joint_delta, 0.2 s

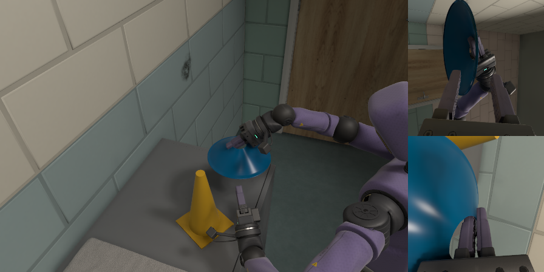R joints 98 -11 -61 61 -114 58 -79, 460 217 249, 44 72 -54, 28 46 84, 2. L joints 81 99 -112 117 67 62 -78, 351 282 186, 78 -43 46, -34 33 88, 37. Torso joints 294. Camera -77 691 867, 64 -45 -63, -61 -79 -5

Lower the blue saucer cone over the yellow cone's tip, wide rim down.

R500500500500500500500498 L508489512505515478492500
